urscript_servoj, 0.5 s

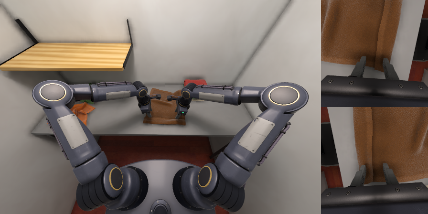R joints 24 42 49 105 -51 57 -40, 454 -111 869, 4 17 -98, 100 -1 4, 41. L joints 18 47 49 101 -54 60 -36, 466 71 869, 4 -17 -98, -100 1 -4, 41. Torso joints 461. Base. Head 0 52. Camera 48 0 1468, 61 0 -79, 0 -100 0
servoj([0.4253, 0.7415, 0.8550, 1.8410, -0.8958, 0.9985, -0.6950]) # right
rq_move(160) # right
servoj([0.3164, 0.8232, 0.8562, 1.7669, -0.9373, 1.0423, -0.6239]) # left
rq_move(159) # left
set_torso([0.461])
set_base([0.000, 0.000, 0.0000])
set_head([-0.0004, 0.9082])

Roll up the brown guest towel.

servoj([0.4947, 0.5913, 0.8364, 2.1065, -1.0836, 0.6604, -0.5362]) # right
rq_move(153) # right
servoj([0.3706, 0.6619, 0.8293, 2.0696, -1.1489, 0.7034, -0.4155]) # left
rq_move(152) # left
set_base([0.000, 0.000, 0.0001])
set_head([0.0023, 0.9064])
